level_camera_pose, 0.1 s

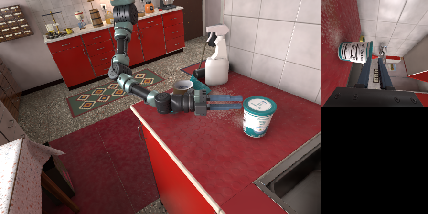R 200 369 505, 98 0 -18, 0 -100 0, 20. Camera 492, -8 57 82, 99 14 0
R550592376598500482500400500020

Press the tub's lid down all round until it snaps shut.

R550591376599505487505400502024
